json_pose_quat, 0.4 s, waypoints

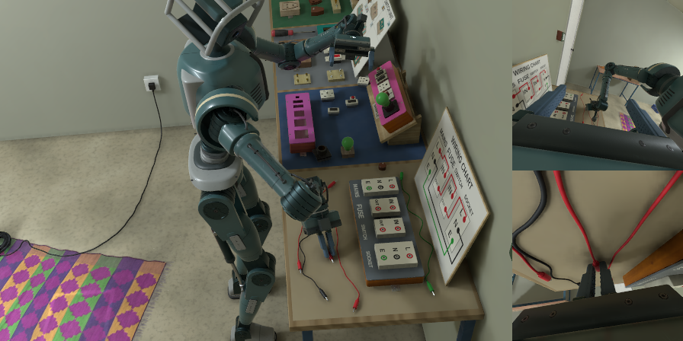R 311 -363 836, 18 -62 -77, 96 29 -1, 10. L 431 59 1230, -15 -99 -7, -98 14 14, 110. Base. Camera 200 -1568 2320, -5 73 -68, 100 -2 -9
{"right": {"position": [0.311, -0.363, 0.836], "rotation": [0.273, 0.560, 0.754, -0.207], "gripper": 0.010}, "left": {"position": [0.431, 0.059, 1.230], "rotation": [0.547, 0.513, -0.521, 0.407], "gripper": 0.110}, "base": [0.000, 0.000, 0.000]}

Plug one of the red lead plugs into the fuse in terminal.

{"right": {"position": [0.347, -0.339, 0.890], "rotation": [0.281, 0.676, 0.679, -0.064], "gripper": 0.000}}
